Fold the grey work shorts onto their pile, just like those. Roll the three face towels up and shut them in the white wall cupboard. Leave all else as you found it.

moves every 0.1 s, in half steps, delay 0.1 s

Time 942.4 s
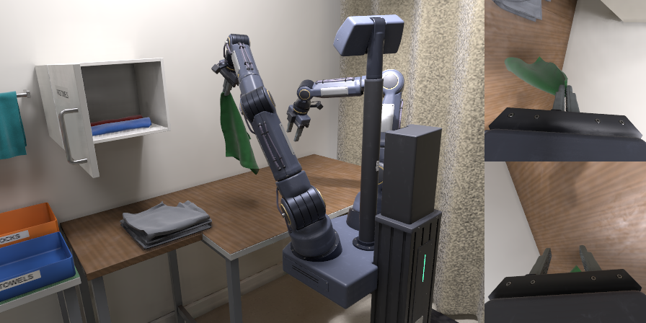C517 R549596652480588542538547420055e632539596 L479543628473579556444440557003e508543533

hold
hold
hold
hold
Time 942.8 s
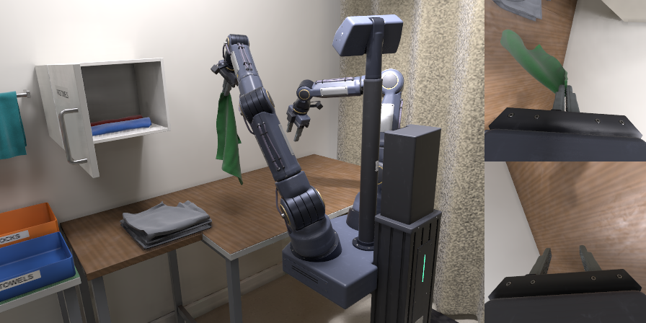C517 R548596651480588542538547420055e632539596 L479543628474579556444440557003e508543533

hold
hold
hold
hold
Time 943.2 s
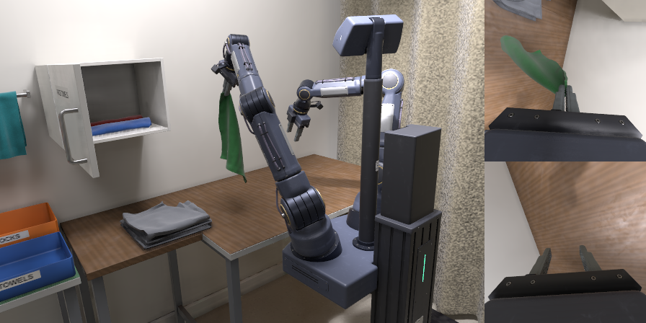C517 R548596651480588542538547420055e632539596 L479543628474579556444440557003e508543533

hold
hold
hold
hold
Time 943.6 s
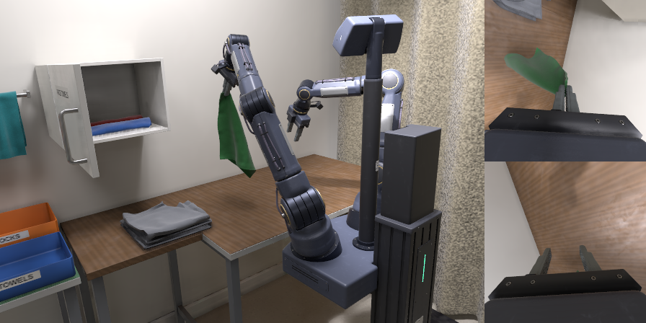C517 R548596651480588542538547420055e632539596 L479543628474579556444440557003e508543533

hold
hold
hold
hold
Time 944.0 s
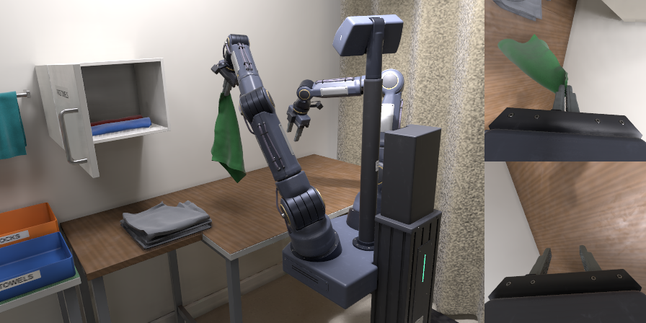C517 R548596651480588542538547420055e632539596 L479543628474579556444440557003e508543533

hold
hold
hold
hold
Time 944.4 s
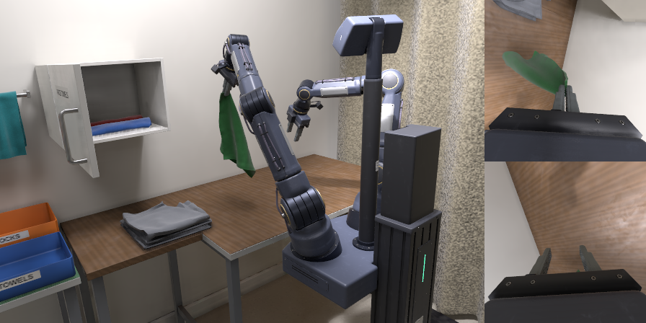C517 R548596651480588542538547420055e632539596 L479543628474579556444440557003e508543533

hold
hold
hold
hold
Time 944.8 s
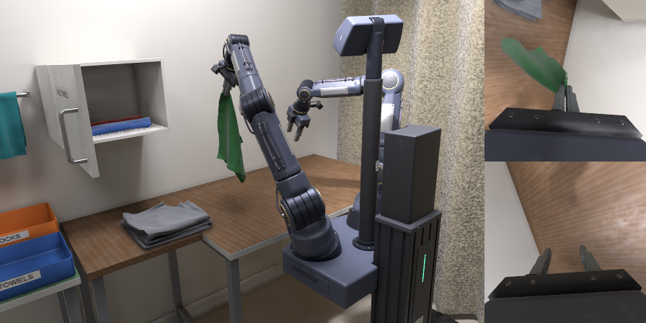C517 R548596651480588542538547420055e632539596 L479543628474579556444440557003e508543533

hold
hold
hold
hold
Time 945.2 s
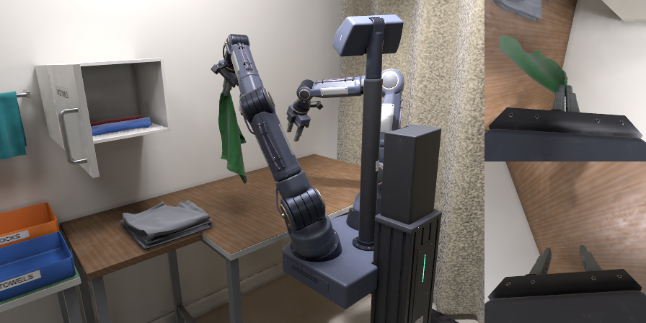C517 R548596651480588542538547420055e632539596 L479543628474579556444440557003e508543533

hold
hold
hold
hold
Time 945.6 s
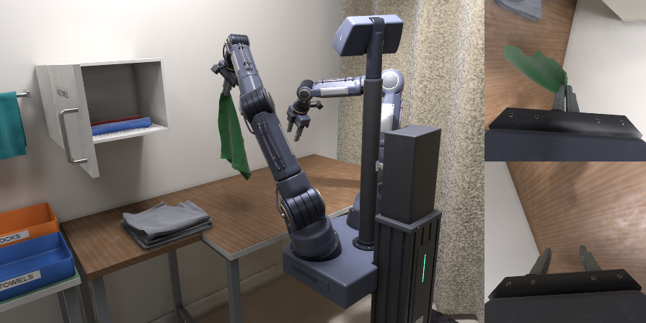C517 R548596651480588542538547420055e632539596 L479543628474579556444440557003e508543533

hold
hold
hold
hold
